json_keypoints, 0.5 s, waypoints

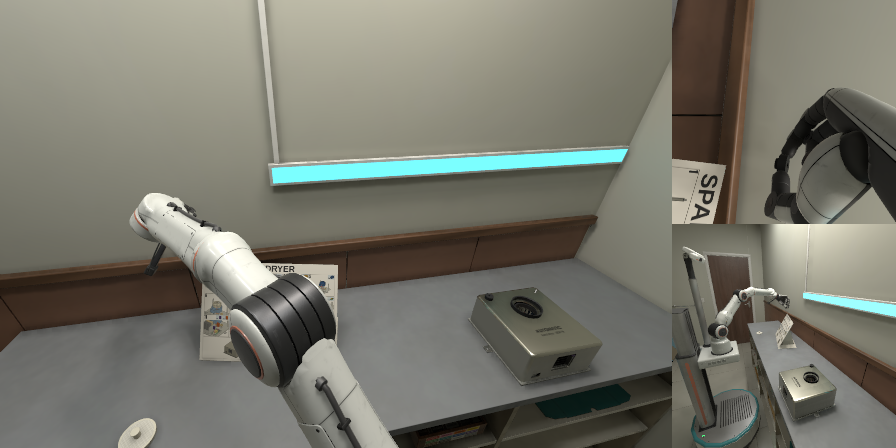R 846 366 338, 58 -43 -69, 66 74 10, 10, tips 24 43 154, 25 86 157, 9 63 92, -14 59 83, -31 58 75. Base. Camera 31 136 776, 86 -21 -47, -24 -97 0
{"arm": {"points": [776.6, 417.2, 420.5, 836.7, 354.7, 336.3, 856.3, 376.7, 339.1], "thumb": [24.0, 43.5, 154.5], "index": [25.2, 85.8, 156.7], "middle": [8.9, 63.1, 92.5], "ring": [-14.4, 59.4, 82.6], "little": [-30.9, 57.9, 74.8]}, "base": [0.0, 0.0, 0.000]}

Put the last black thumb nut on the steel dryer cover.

{"arm": {"points": [755.5, 302.9, 417.3, 804.6, 237.5, 328.9, 820.2, 250.0, 330.6], "thumb": [24.0, 49.0, 152.5], "index": [26.1, 80.5, 154.3], "middle": [8.9, 64.0, 90.1], "ring": [-14.6, 60.9, 79.1], "little": [-30.9, 58.9, 72.9]}, "base": [0.0, -0.1, 0.000]}
